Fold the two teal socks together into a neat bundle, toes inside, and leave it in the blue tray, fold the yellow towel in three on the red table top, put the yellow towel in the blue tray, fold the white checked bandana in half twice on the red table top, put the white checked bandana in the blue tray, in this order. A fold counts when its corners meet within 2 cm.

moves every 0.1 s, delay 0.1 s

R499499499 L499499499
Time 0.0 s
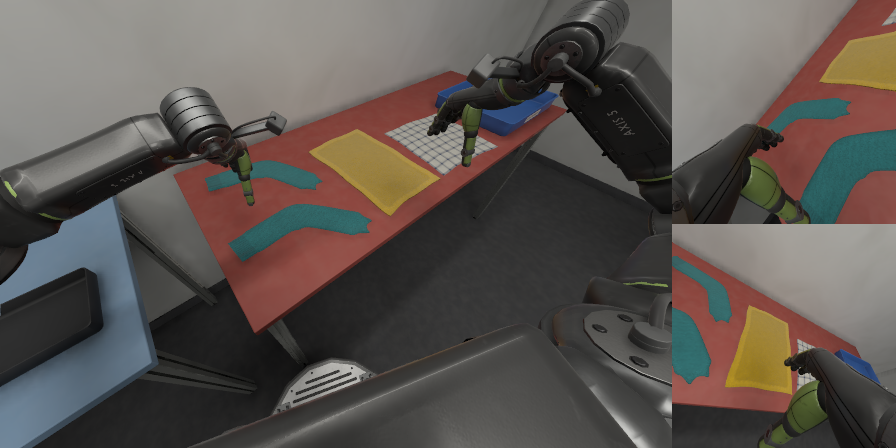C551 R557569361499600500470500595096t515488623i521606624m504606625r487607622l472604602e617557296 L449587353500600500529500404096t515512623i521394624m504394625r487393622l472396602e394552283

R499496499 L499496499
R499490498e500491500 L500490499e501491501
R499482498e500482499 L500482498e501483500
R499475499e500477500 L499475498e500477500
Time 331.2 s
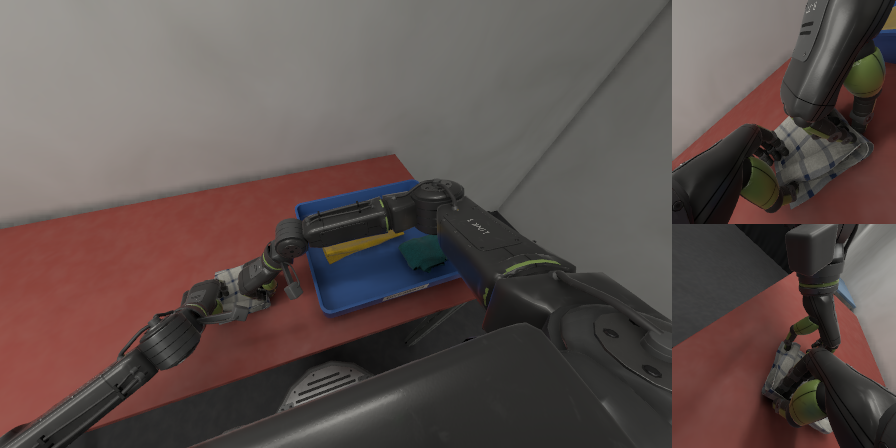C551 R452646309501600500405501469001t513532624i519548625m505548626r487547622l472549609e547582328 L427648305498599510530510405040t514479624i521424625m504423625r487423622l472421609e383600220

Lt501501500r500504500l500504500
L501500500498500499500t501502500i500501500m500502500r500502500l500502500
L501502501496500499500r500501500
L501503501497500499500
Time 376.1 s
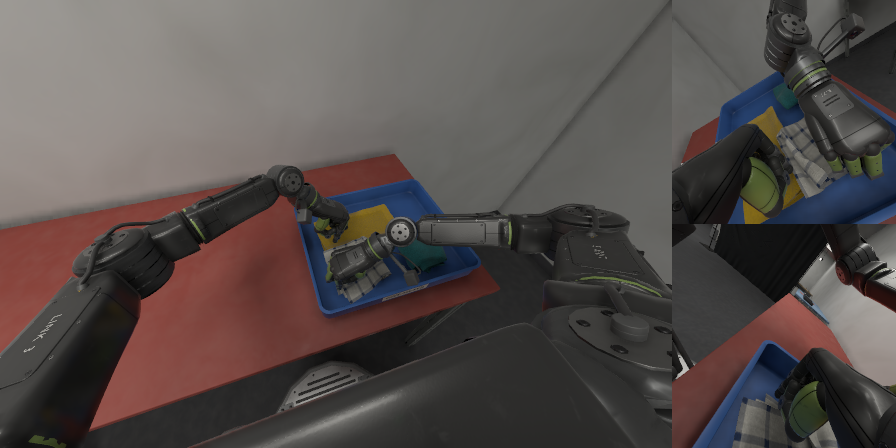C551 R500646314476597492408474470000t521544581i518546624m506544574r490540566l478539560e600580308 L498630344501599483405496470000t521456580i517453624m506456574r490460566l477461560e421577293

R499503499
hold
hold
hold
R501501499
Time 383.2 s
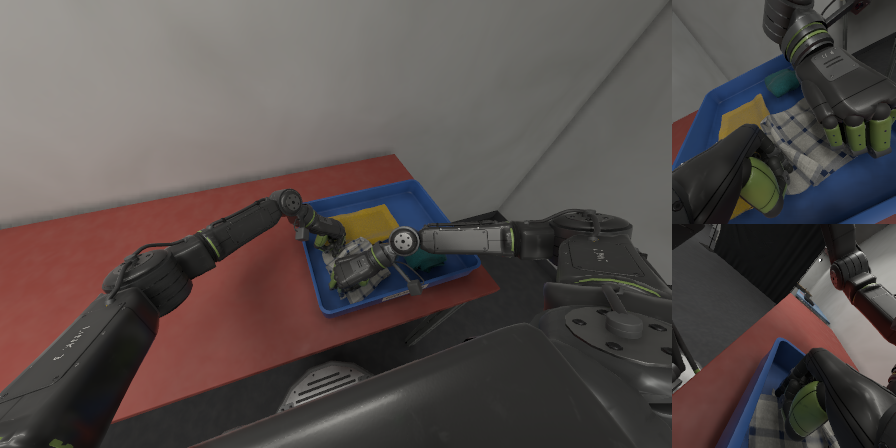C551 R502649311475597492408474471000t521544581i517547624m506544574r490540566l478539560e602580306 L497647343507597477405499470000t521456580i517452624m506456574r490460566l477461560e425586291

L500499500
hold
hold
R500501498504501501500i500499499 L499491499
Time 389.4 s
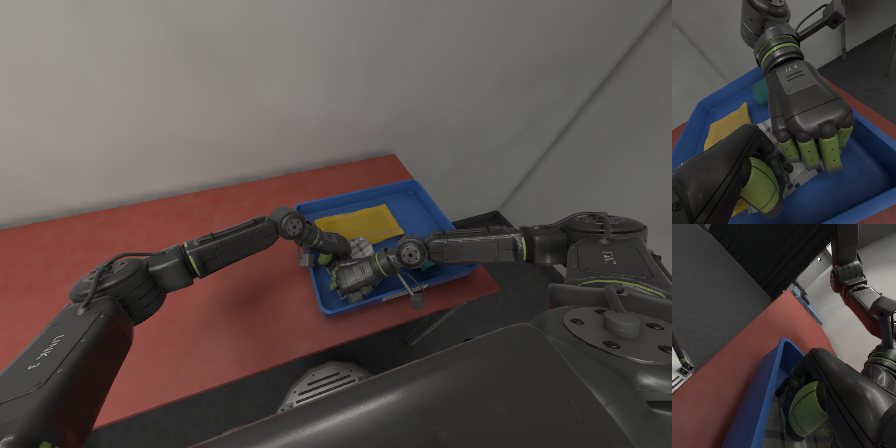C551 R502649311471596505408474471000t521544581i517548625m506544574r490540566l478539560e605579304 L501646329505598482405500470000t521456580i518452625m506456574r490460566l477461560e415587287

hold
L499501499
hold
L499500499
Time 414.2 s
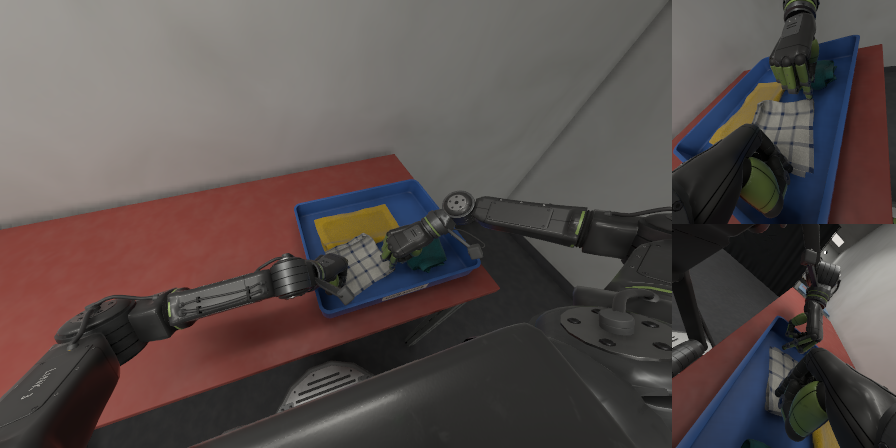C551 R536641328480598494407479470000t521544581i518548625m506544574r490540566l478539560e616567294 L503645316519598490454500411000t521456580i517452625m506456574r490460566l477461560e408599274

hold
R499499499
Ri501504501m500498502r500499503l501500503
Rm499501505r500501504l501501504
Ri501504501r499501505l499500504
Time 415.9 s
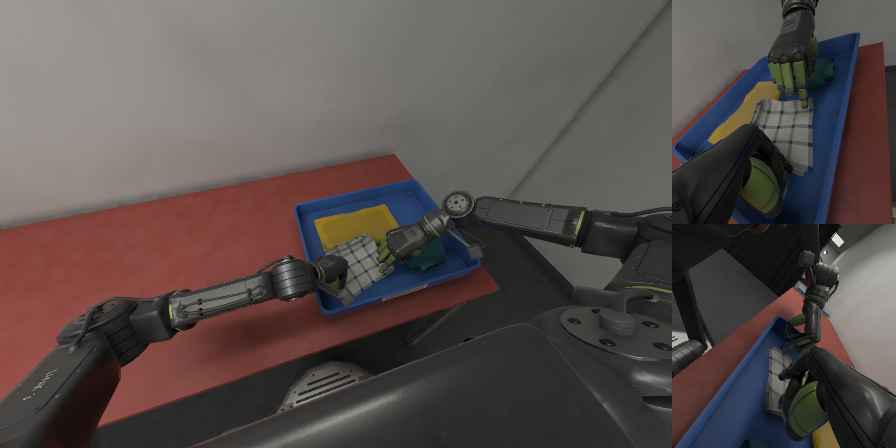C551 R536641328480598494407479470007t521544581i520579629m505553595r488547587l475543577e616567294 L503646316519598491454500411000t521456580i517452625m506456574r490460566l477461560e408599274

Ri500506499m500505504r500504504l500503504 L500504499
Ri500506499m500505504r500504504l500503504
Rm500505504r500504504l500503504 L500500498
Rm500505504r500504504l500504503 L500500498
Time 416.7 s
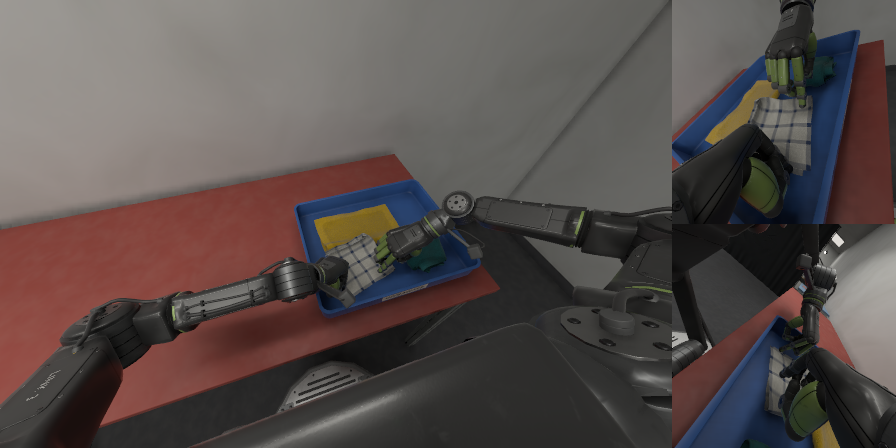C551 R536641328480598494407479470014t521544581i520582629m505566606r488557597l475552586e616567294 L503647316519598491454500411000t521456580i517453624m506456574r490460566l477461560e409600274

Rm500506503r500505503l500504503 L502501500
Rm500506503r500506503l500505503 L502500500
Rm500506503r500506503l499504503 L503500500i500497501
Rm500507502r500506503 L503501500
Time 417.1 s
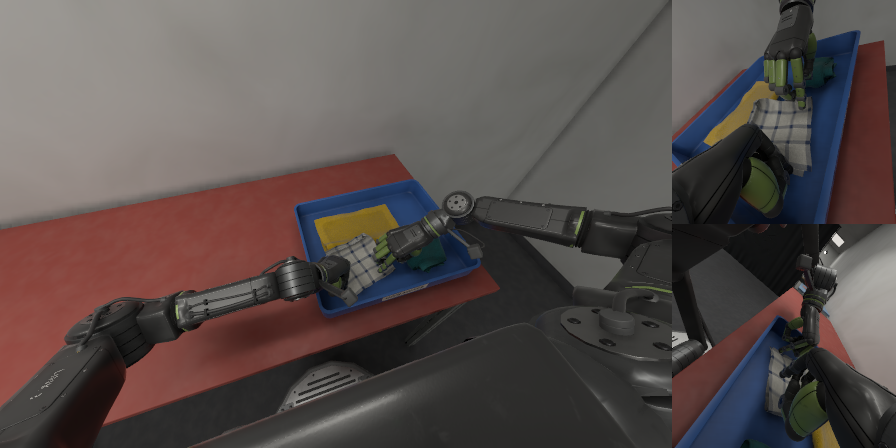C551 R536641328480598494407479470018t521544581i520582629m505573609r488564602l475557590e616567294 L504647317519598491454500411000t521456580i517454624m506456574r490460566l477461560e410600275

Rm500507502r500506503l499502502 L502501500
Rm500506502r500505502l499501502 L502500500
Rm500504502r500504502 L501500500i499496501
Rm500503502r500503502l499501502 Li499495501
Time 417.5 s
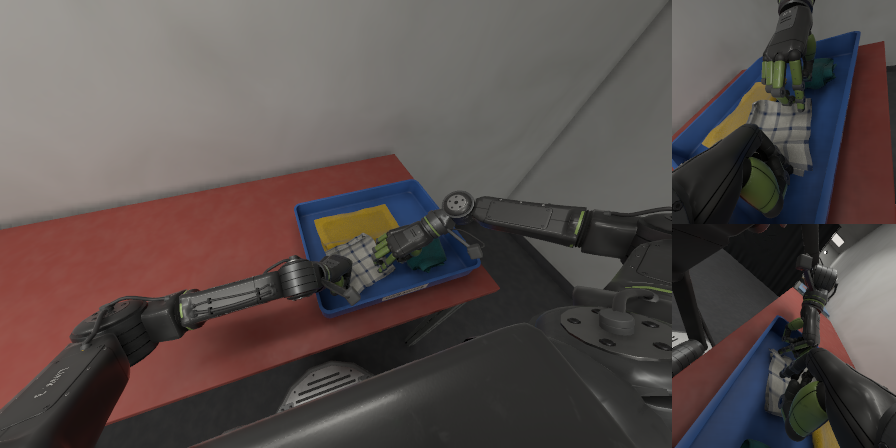C551 R536641328480598494407479470022t521545581i520582629m505582612r488571605l473560593e616567294 L506647318519598491454500411000t521456580i518454624m506456574r490460566l477461560e411600275

Rm500502502r500502502
Rm500502502r500501502l499501502
Rm500502502r500501502l499501502 Li499495502
Rm500502502r500502502l499501502
R499499498m500502502r500502502l499501502 Li498494502
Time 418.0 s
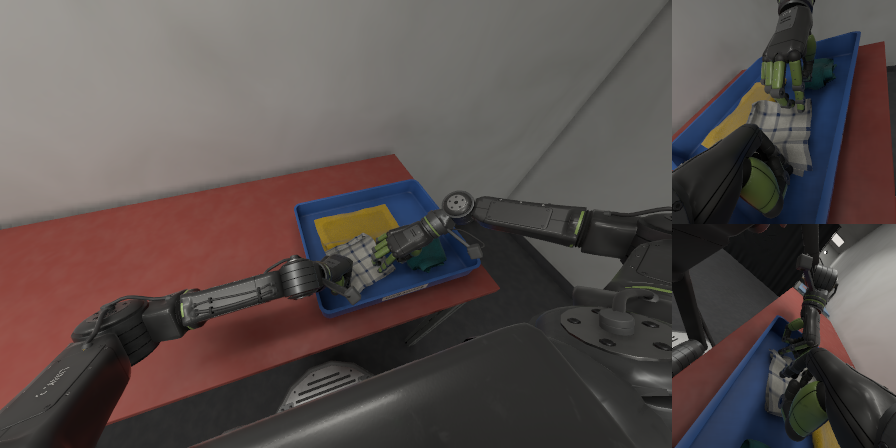C551 R536641328480598494407479470024t521545581i520582629m504586616r488574609l471561596e616567294 L506647318519598491454500411000t521456580i517453624m506456574r490460566l477461560e411600275

R498500498m500502502r500502502l499502502
R498500498m500502502r500502502
R498500498m500502502r500502502l499502501
R497500497m500503501r500502502l499502501
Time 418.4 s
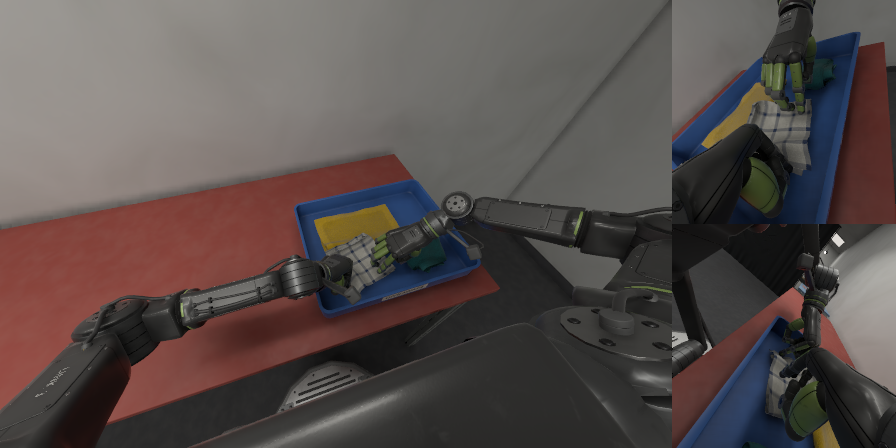C551 R536641328480598494407479470026t521544581i520582629m504588619r488577612l470563598e616567295 L506647318519598491454500411000t521456580i517452625m506456574r490460566l477461560e411600275

R497500497m500503501r500502502
R498500497m500503501r500502502l500501501
R498500498r500502502l500501501
R498500498m500502501r500502502
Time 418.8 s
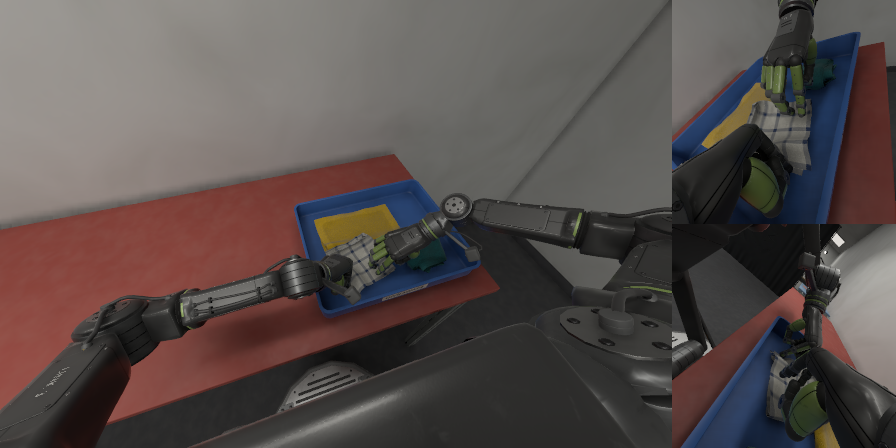C551 R535642327480598494407479470027t521544581i520582629m504592620r488580614l469565600e615568295 L506647318519598491454500411000t521456580i517452625m506456574r490460566l477461560e411600275

R498500497m500502501r500503501l500501501
R498500497m500502501r500503501l500501501
R498500498m500502501r500503501l500501501
R497500498m500502501l500501501
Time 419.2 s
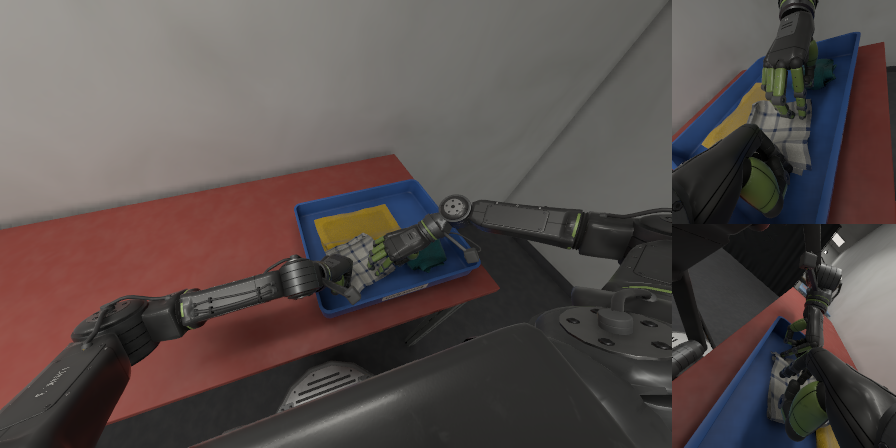C551 R534642326480598494407479470029t521544581i520582629m504594621r488584616l469566601e615568295 L506647318519598491454500411000t521456580i517452625m506456574r490460566l477461560e411600275

R497500497m500502501r500502501l500501501
Rm500502501r500502501l500501501 Li499497501
R498499498m500502501r500502501l500501501e498499503
R498500498m500502501r500502501l500501501e499499502
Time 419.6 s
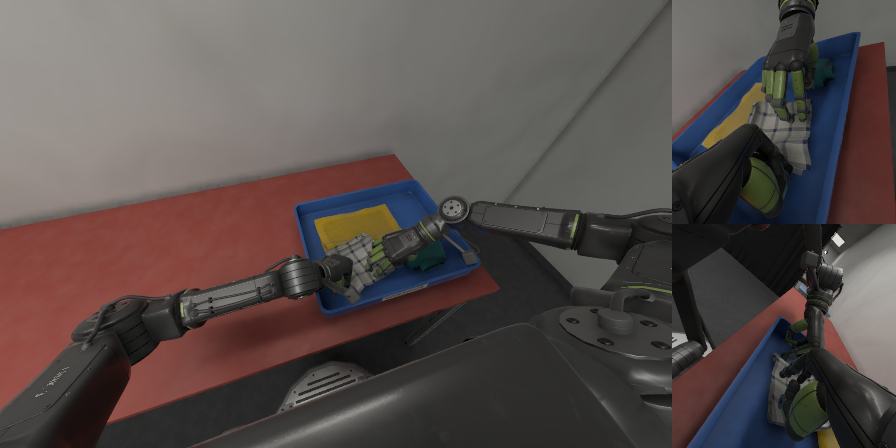C551 R533643326480598493407479470030t521544581i520582629m504597622r488586617l469568602e615568295 L506647318519598491454500411000t521456580i517452625m506456574r490460566l477461560e411600275

R497500497m500502501r500502501l500502501e499499502
R498500497500499500500m500502501r500502501
R498499498m500502501r500502501l500502501
Rm500502501r500502501
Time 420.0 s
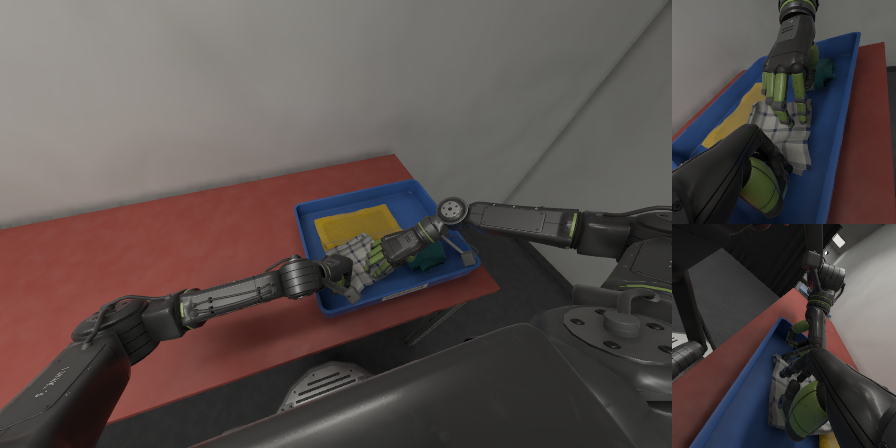C551 R533643325480598493407479470031t521545581i520582629m504600624r488589618l469570603e615568296 L506647318519598491454500411000t521456580i517452625m506456574r490460566l477461560e411600275

Rm500503501r500502501l500502501
Rm500503501r500502501
Rm500503501r500502501l500502501
Rm500503500r500503501
Rm500501500r500503501l500502501 Li499497501
Rr500503501
Rr500503501l500502501
Rr500503500
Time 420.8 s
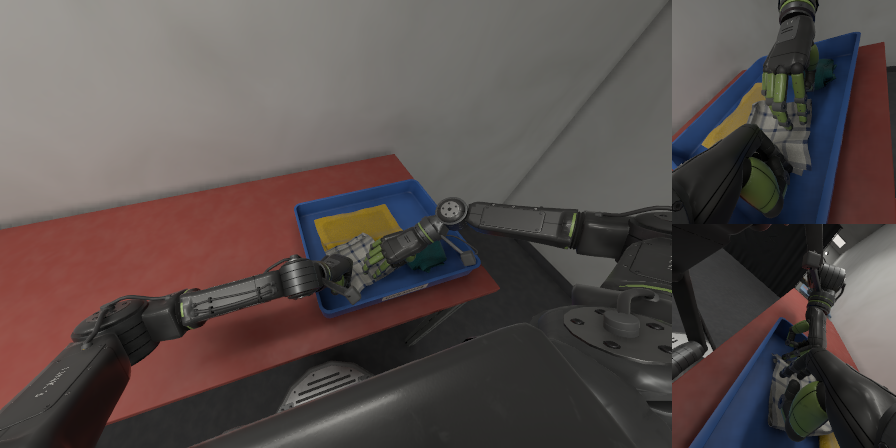C551 R533643325480598493407479470034t521545581i520583629m504605625r488598621l468575606e615568296 L506647318519598491454500411000t521456580i517452625m506456574r490460566l477461560e411600275

Rr500503500l500502501
Rr500503500l500502501
Rl500502500 Li499498501
Rr500502500l500503500
Rr500502500
Rr500502500l501502500 Li499499500
Rr500502500
Rr500502500l501501501
Rr500502500l501501501
R499500493497500498500r500502500l501501500
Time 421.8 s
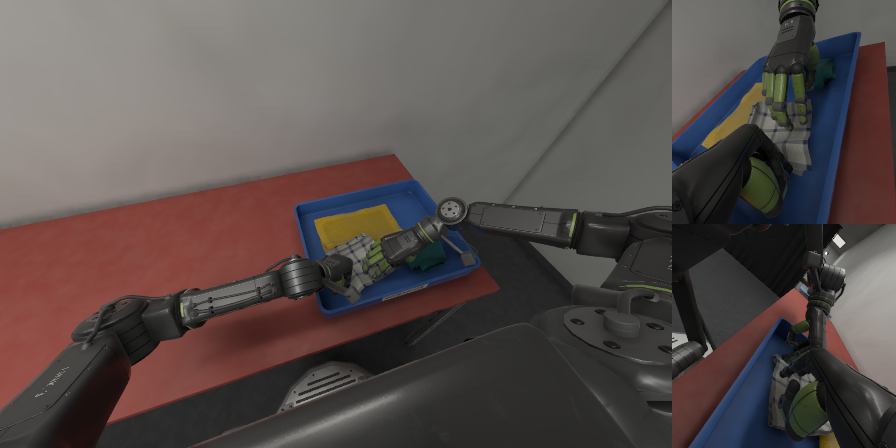C551 R533643325480598493407479470034t521545581i520583629m504605625r488603621l469580607e615568296 L506647318519598491454501411000t521456580i517452624m506456574r490460566l477461560e411600275

R497501482491501495500r500502500l501503500
R496503480491501493500r500502500
R498506488496500495500l501502500
R500507496499499497500l501502500 Li499500500
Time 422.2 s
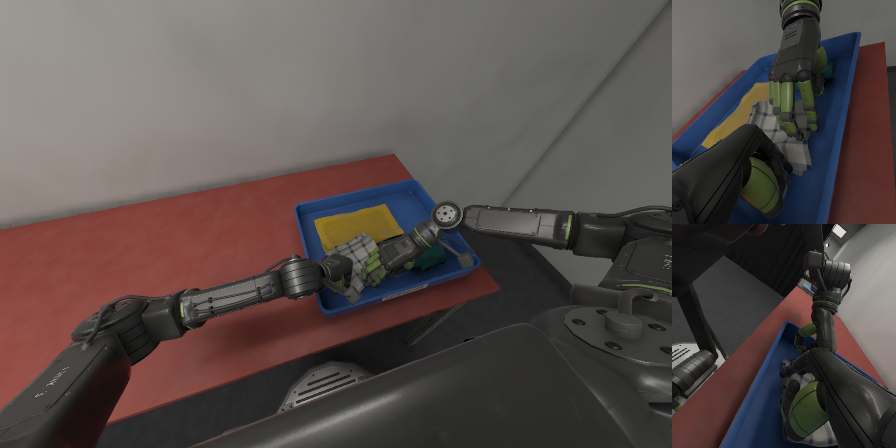C551 R532645318488598484405484472034t521545581i520583629m504605625r488605621l471583607e614569297 L506647318519598491454501411000t521456580i517452624m506456574r490460566l477461560e411600275

R503507501501499497500l501502500
R505505503501500496500l501502500 Li500501500
R506502504501500495500l501502500 Li500499500
R506500505502499496500l501502500 Li500501500
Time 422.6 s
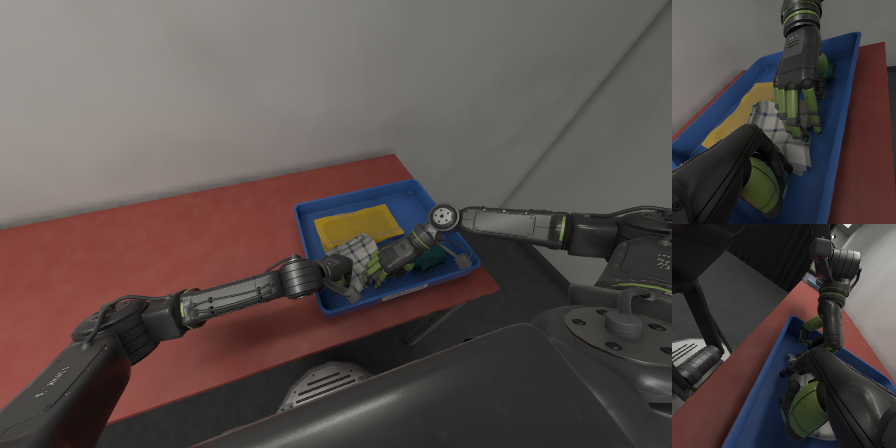C551 R535647320494599485405490471034t521545581i520583629m504605625r488605621l472586607e613569297 L506647318519598491454500411000t521456580i517453624m506456574r490460566l477461560e411600275

R507499506502499497500l502502500 Li499498500
R508498506501500498500l501502500
R509498505501500498500l501502500
R509498505501500497500l500502500 L500500499i499496501
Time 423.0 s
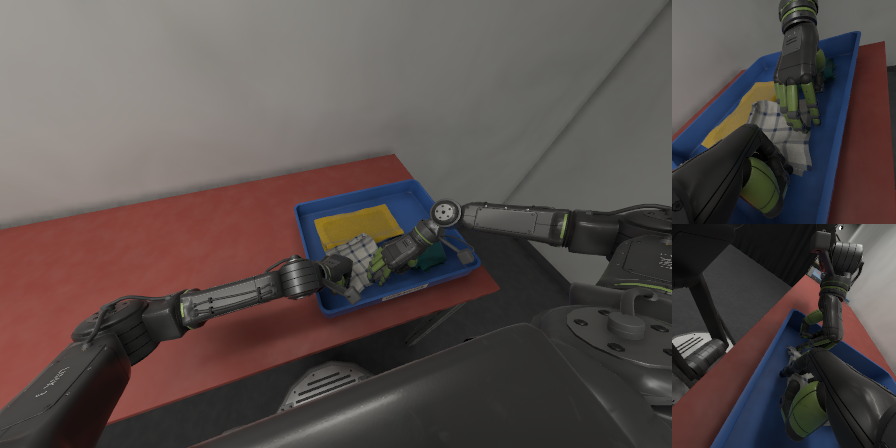C551 R538647323497599487405493470034t521544581i520583629m504605625r488605621l473588607e614568297 L506647318519598491454500411000t521456580i518454624m506456574r490460566l477461560e411600275

R508497506501500496500l500502500
R508496506501499496500l500502500
R508496506501499496500l500503500 Li499495501
R508497506502499495500l499503499
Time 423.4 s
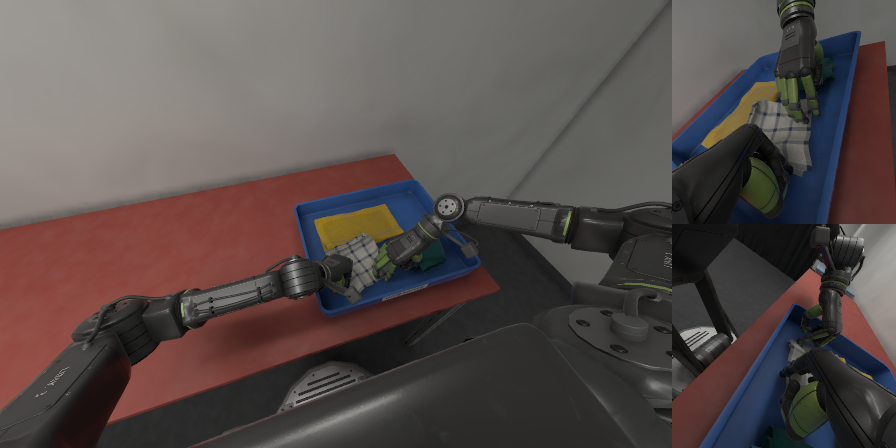C551 R543646326503599488405499469034t521545581i520583629m504605625r488605621l473592607e614567297 L506647318519598491454500411000t521456580i518454624m506456574r490460566l477461560e411600275

R508497505502500495500i500504500l499503499
R508496505501500496500l499503499 Li499494501
R507495505501499496500i500505499l500501500
R506493505502499496500i501507499l500501500 Li499494502
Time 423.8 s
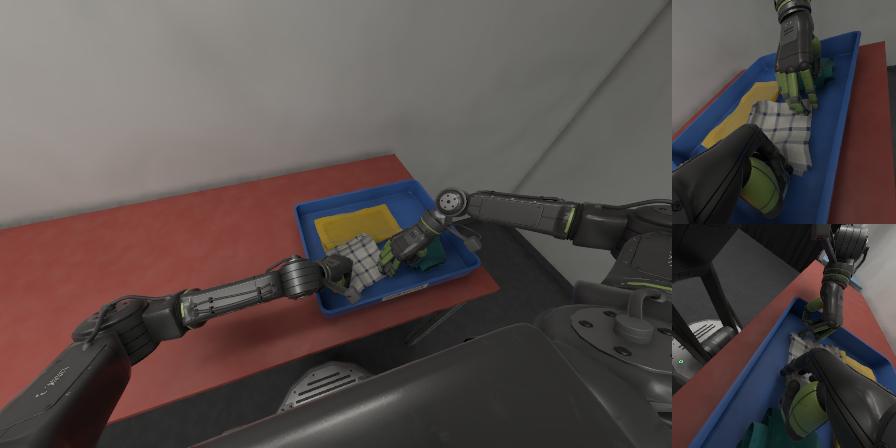C551 R547645329510599490405507469036t521545581i520587629m504605625r488605621l472595606e614566298 L506647318519598491454500411000t521456580i518454624m506456574r490460566l477461560e411600275

R505491504501500497500i501509499l500501500
R504487502501500498500i501509498l500502499 Li499493502
R502482500i500506499l500502499
R500484499l500502499 Li499494502
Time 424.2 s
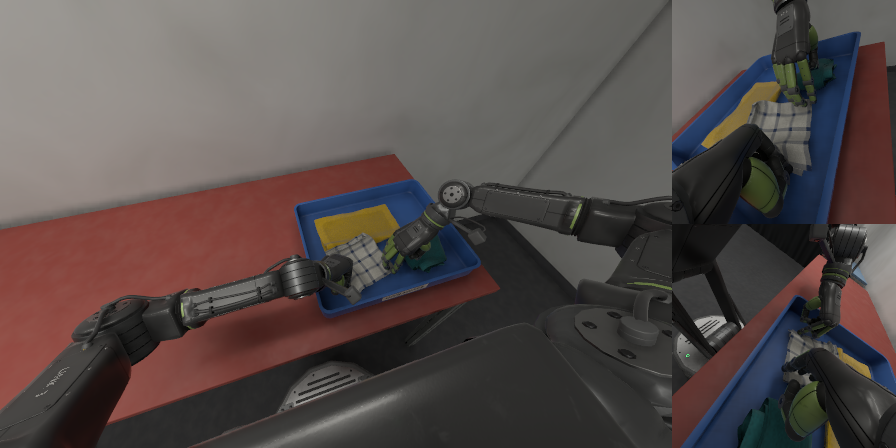C551 R549640330513599492406510469040t521544581i521595627m504605625r488605621l472597605e615564297 L506647318519598491454500411000t521456580i517452624m506456574r490460566l477461560e411600275

R499492499i500505499l500501500
R499497499i500507498
hold
Rl500502499
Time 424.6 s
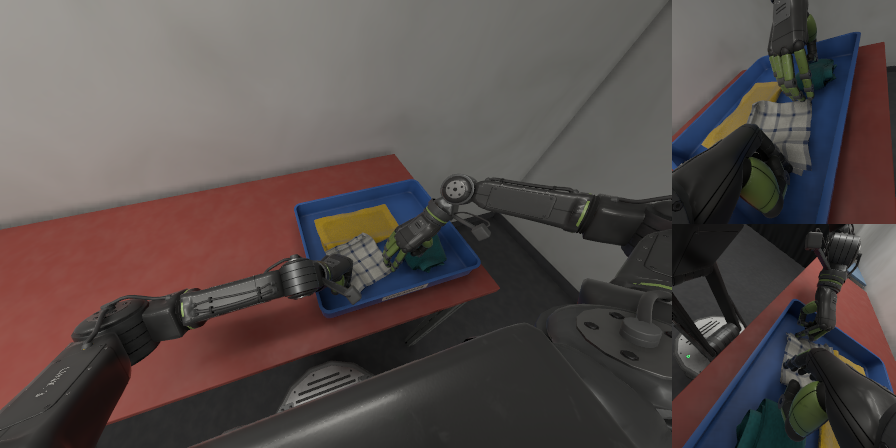C551 R549638330513599492406510469044t521545581i521603625m504605625r488605621l472598605e615564297 L506647318519598491454500411000t521456580i517452625m506456574r490460566l477461560e411600275

R499499499i501504499m500509498r499509497 Li499495501
Ri502504499r498509497 Li499496501
Rm500509498r498509497 Li499494501
Ri501504499m500509497r498508496 Li498492502
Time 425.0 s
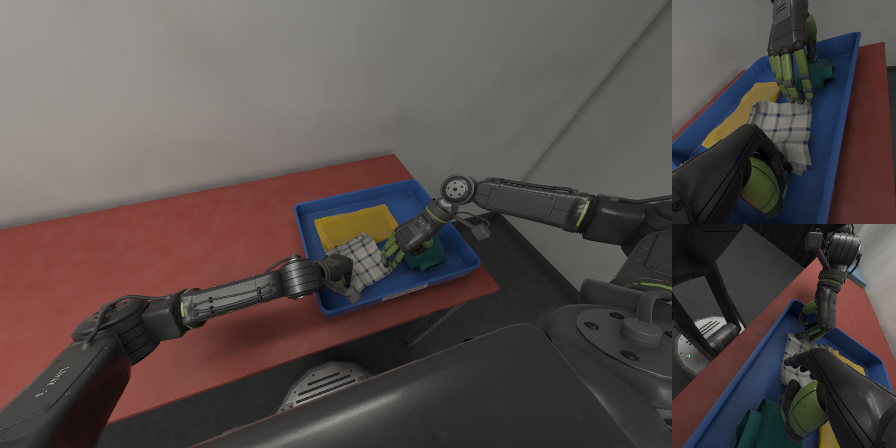C551 R548638330513599492406510469051t521545581i522607624m504614623r486614618l472600604e615564297 L506647318519598491454500411000t521456580i517451624m506456574r490460566l477461560e411600275

Ri500504498m500509497r499508496 Li498491502
Ri500504498m500509497r499508496l499500500 Li499497501
Rm500507498r500507496l498502499
Ri500504498m500505498r500506497 Li499500500
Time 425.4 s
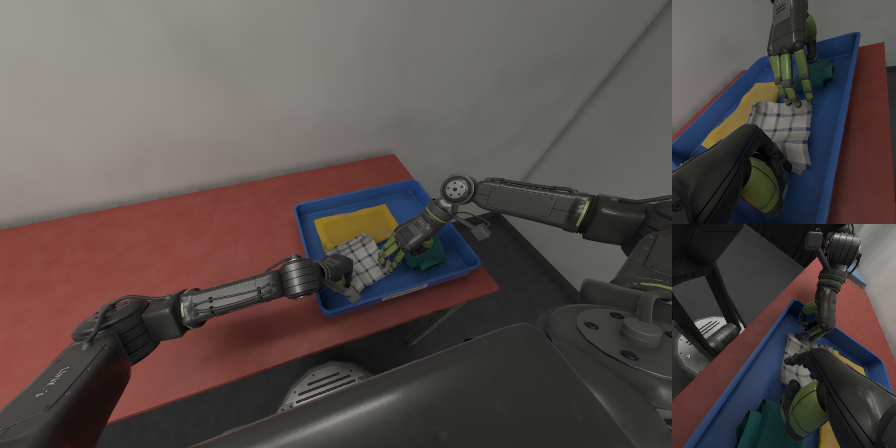C551 R548638330513599492406510469057t521544581i522608623m504625620r485624614l471601604e615564297 L506647318519598491454500411000t521456580i517450625m506456574r490460566l477461560e411600275

Rm500504499r500504498 Li500501500
Rm500504499r500503499l500502499 Li500502500
Rm500503499r500503499 Li500503499
Rm500503499r500503498 Li500499500
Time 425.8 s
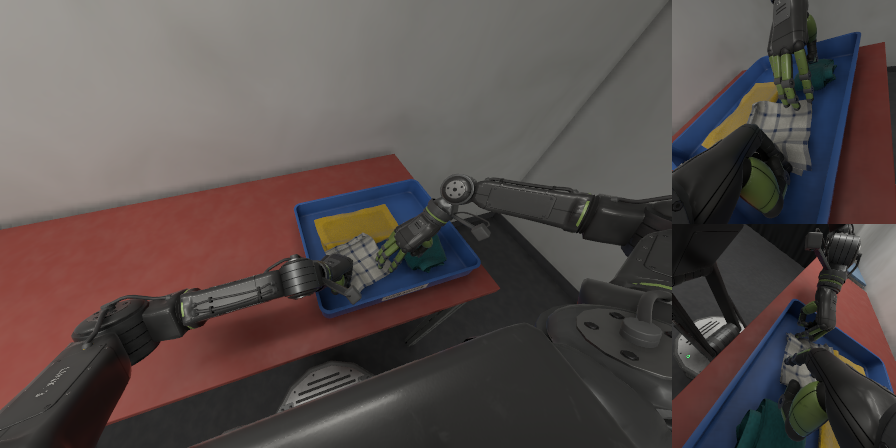C551 R548638330513599492406510469059t521544581i522608623m504630618r485630611l471604602e615564297 L506647318519598491454500411000t521456580i517453624m506456574r490460566l477461560e411600275

Rm500503499 Li500501499
Rm500503499
Rm500503499 Li500504499
R498499498m500503499 Li501505499
R496499497501500499500m500503499 Li501506498
R494499496502500499500
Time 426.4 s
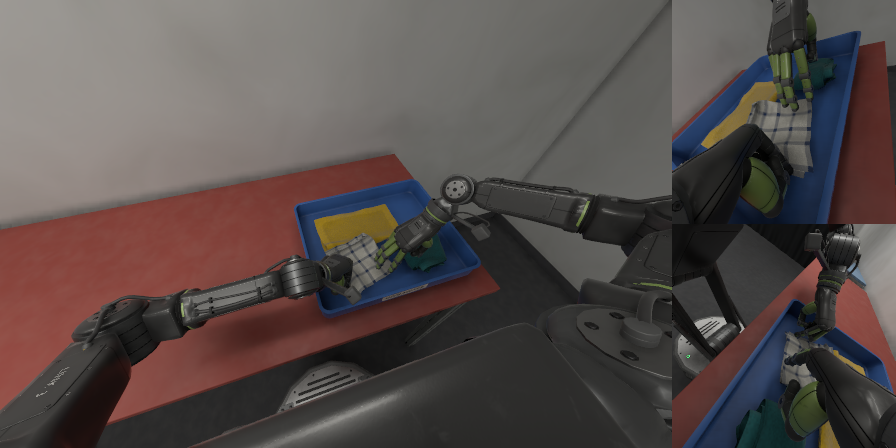C551 R548638330513599492406510469062t521545581i522608623m504636616r485631610l471604602e615564297 L506648318519598491454500411000t521456580i518457623m506456574r490460566l477461560e411601275

R493499495503500500500 Li501504498
R493500494503499500500 Li499497501
R494500495503499499500 Li499495502
R494500496503500499500 Li499494503
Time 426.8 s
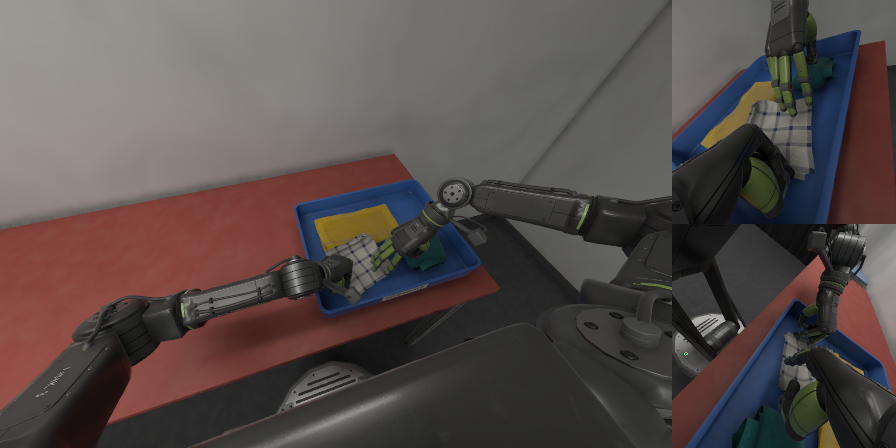C551 R545638329514599496406512468063t521544581i522608623m504637616r485631610l471604602e615564297 L506648318519598491454500411000t521456580i519459622m506456574r490460566l477461560e411601275

R494500496
R494500495502500499500 Li499495502
R493499495503500499500 Li499495502
R493499495503500500500 Li499494502
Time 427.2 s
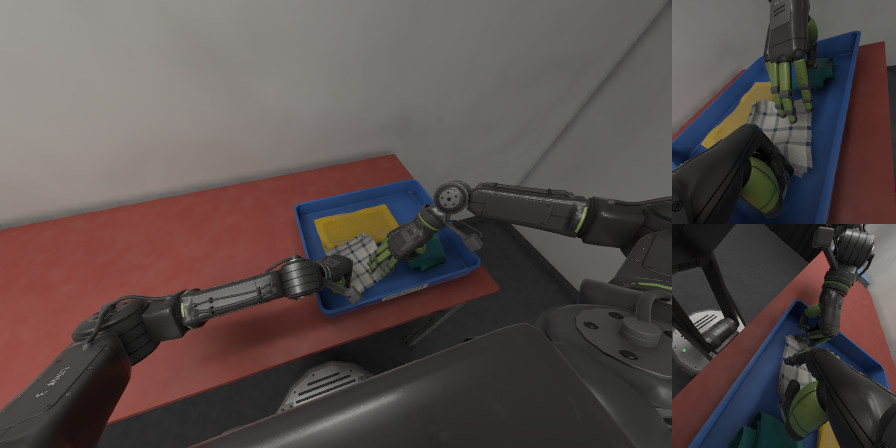C551 R543639327516599500406515469063t521544581i522608623m504637616r485631610l471604602e615564297 L506647318519598491454500411000t521456580i518455623m506456574r490460566l477461560e411600275

R494500495503500500500 Li499494502
R494500495503500499500 Li499494502
R494500495
R495499496502499500500
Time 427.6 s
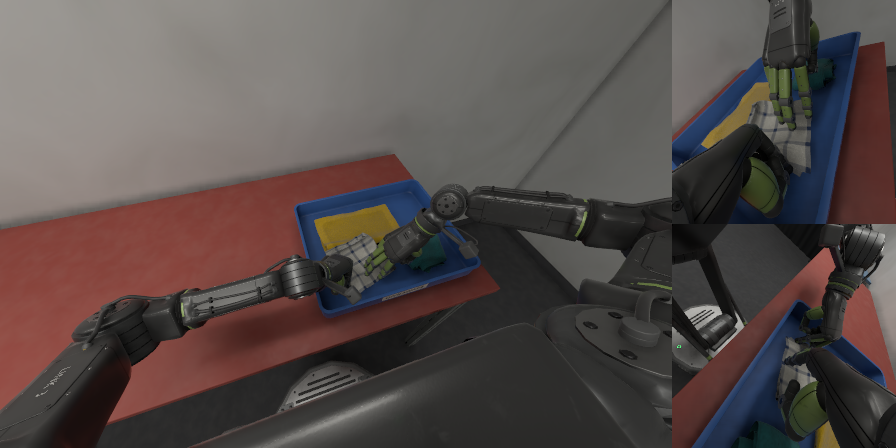C551 R541639326517599504406517470063t521545581i522608623m504637616r485631610l471604602e615564297 L506647318519598491454500411000t521456580i517453624m506456574r490460566l477461560e411600275

R497499498 Li499495501
L499501499
hold
Li499495502
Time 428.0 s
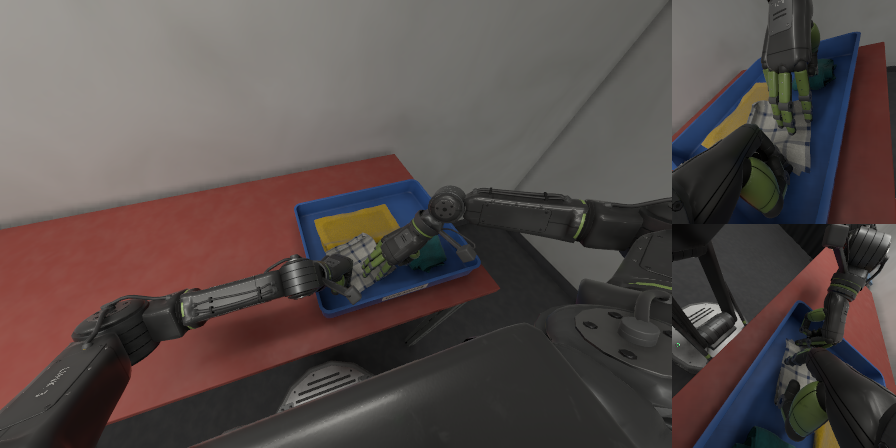C551 R540639325516599505406517469063t521544581i522608623m504637616r485631610l471604602e615564297 L506647318519598491454500411000t521456580i517453624m506456574r490460566l477461560e411600275

R498499494497503499500 Li498494502
R494500485491508497500 Li499495501
R492501480488510497500
R493503481488510499500e497500504
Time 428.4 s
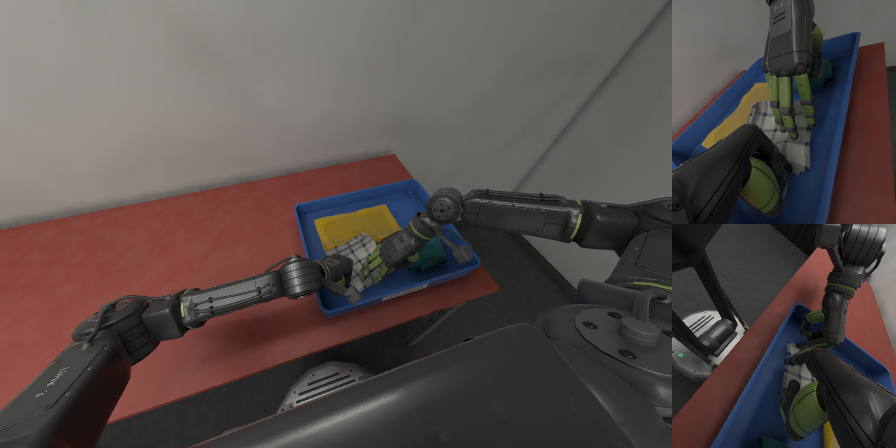C551 R538640320519598493404517477063t521544581i522608623m504637616r485631610l471604602e614566298 L506647318519598491454500411000t521456580i517452625m506456574r490460566l477461560e411600275

R495505485491508500500e498501502 Li499495501
R496507491495505500500e498505501
R498509495497503500500e498503502
R499509498e498503502 Li498494502
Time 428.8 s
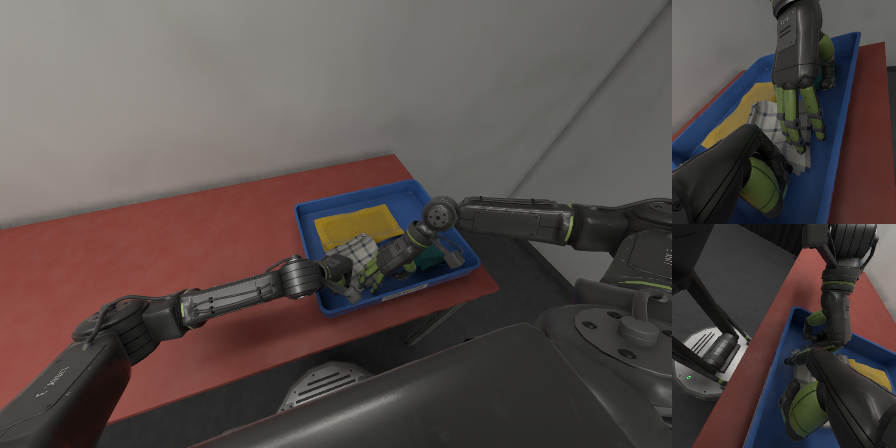C551 R536643315518597481403515483063t521545581i522608623m504637616r485631610l471604602e613567299 L506647318519598491454500411000t521456580i517452625m506456574r490460566l477461560e411600275

R499506499
hold
R500500499 Li499495501
Li499496501
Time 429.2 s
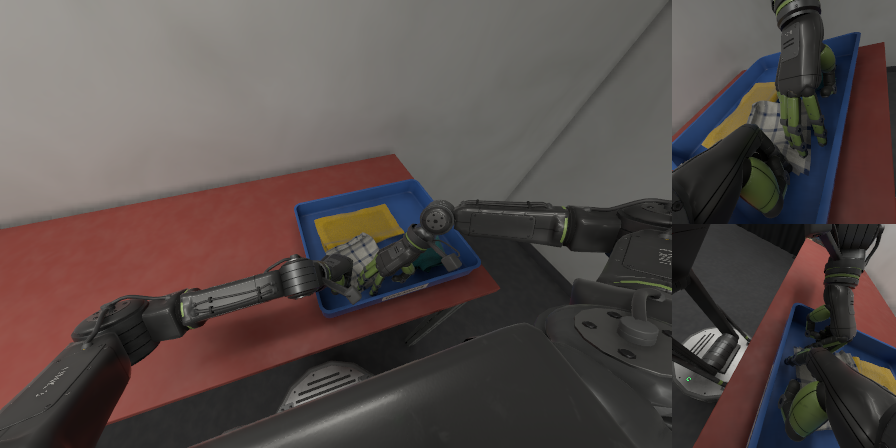C551 R536645315518597481403515484063t521544581i522608623m504637616r485631610l471604602e613567299 L506647318519598491454500411000t521456580i517451625m506456574r490460566l477461560e411600275

hold
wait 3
R500500499 Li499496501
R500501500
hold
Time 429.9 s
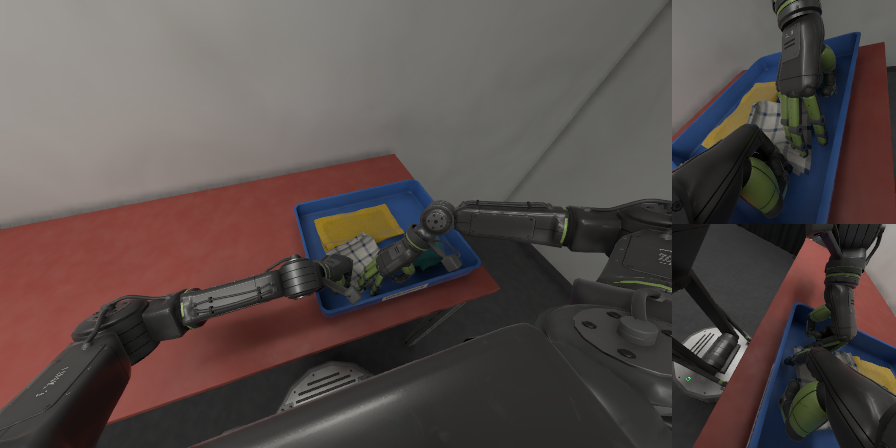C551 R537645315518597481403515484063t521545581i522608623m504637616r485631610l471604602e613567299 L506647318519598491454500411000t521456580i517452625m506456574r490460566l477461560e411600275

R499501499
hold
R500501499
Li499496501
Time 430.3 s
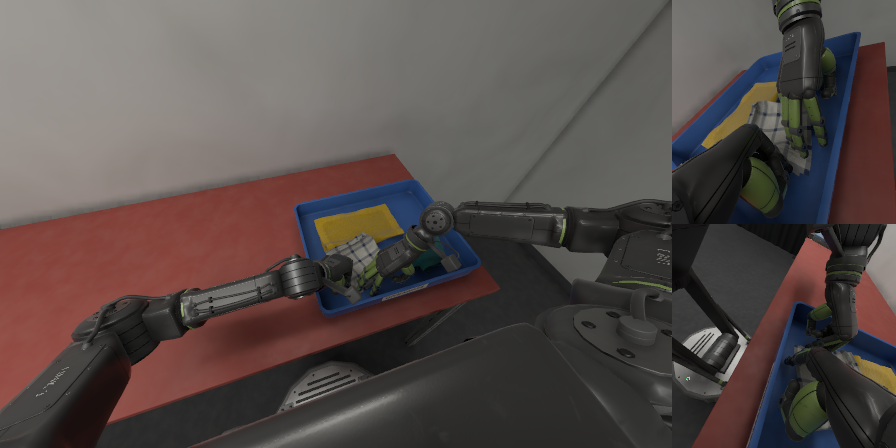C551 R537646316518597481403515484063t521544581i522608623m504637616r485631610l471604602e612568299 L506647318519598491454501411000t521456580i517452625m506456574r490460566l477461560e411600275

R500501499
R500501499
R499499499 L499499499
R499498499
Li499497501
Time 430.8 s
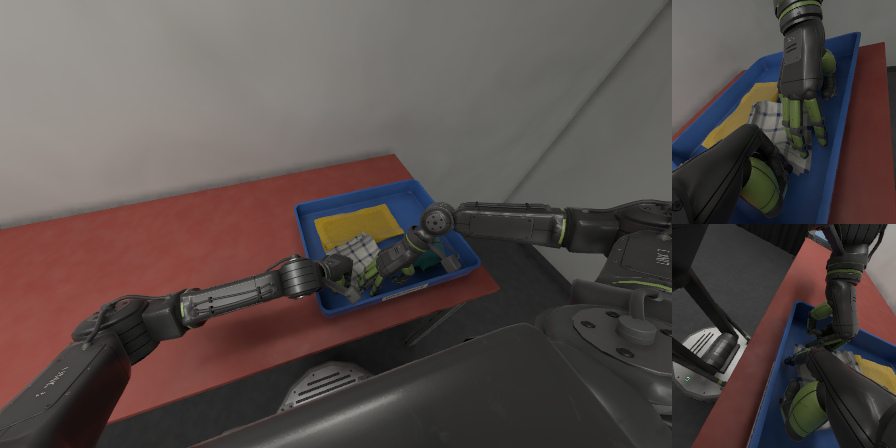C551 R537646316518597481402515484063t521544581i522608623m504637615r485631610l471604602e612568299 L506647318519598491454500411000t521456580i517452625m506456574r490460566l477461560e411600275

hold
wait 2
R501498500
R503497502 Li499499500
R506497504
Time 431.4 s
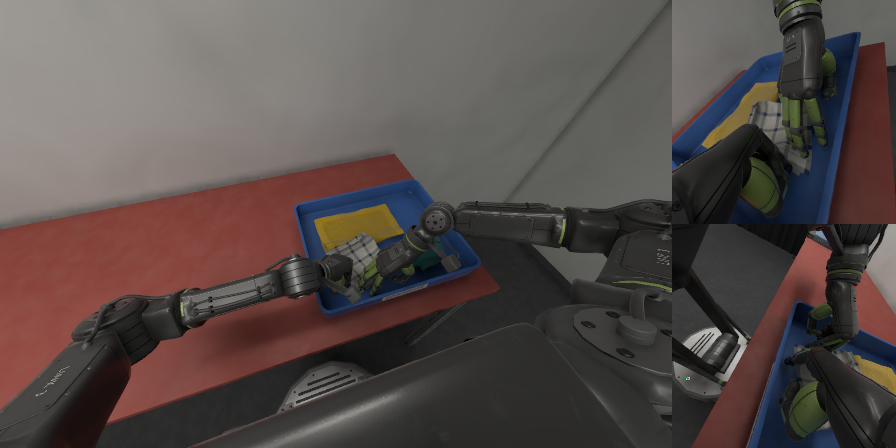C551 R537646316518597481403515484063t521545581i522608623m504637616r485631610l471604602e613567299 L506647318519598491454500411000t521456580i517451625m506456574r490460566l477461560e411600275

R507498505
R508498506
R509499506 Li500501500
R510499506
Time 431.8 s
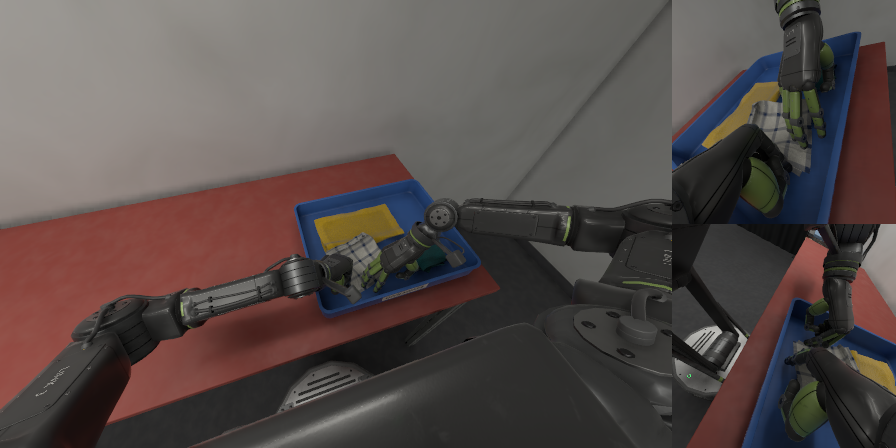C551 R541645319518597481403515484063t521544581i522608623m504637616r485631610l471604602e614566298 L506647318519598491454500411000t521456580i517451625m506456574r490460566l477461560e411600275

R510499506
R510499507
R510499507
R510498506
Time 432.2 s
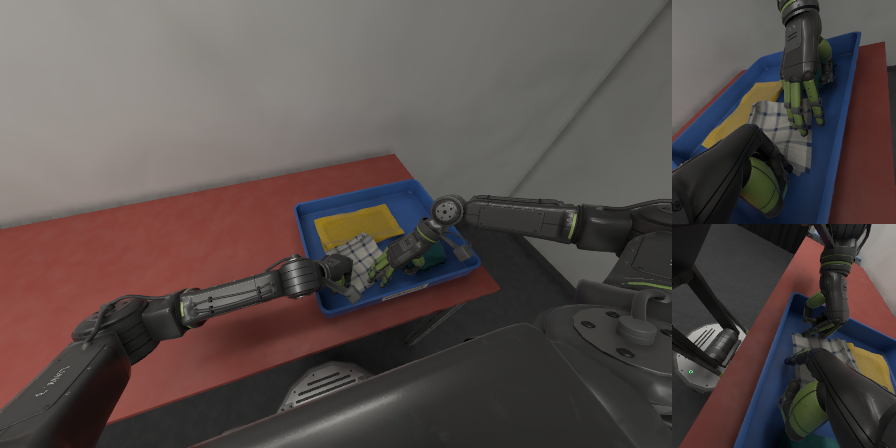C551 R545645322518597481402515484063t521544581i522608623m504637616r485631610l471604602e615565297 L506647318519598491454500411000t521456580i517452625m506456574r490460566l477461560e411600275

R510498506501499499500
R510499506
R510499506 Li500501500
R510498505
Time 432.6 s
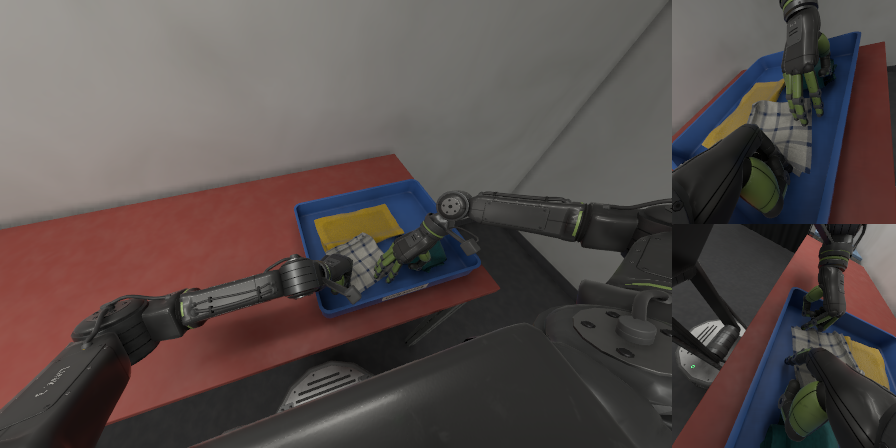C551 R550645325519597482403516483063t521545581i522609623m504637616r485631610l471604602e615565296 L506647318519598491454500411000t521456580i517452625m506456574r490460566l477461560e411600275

R511498506
R511498506 L500499499
R510497506
R508494505
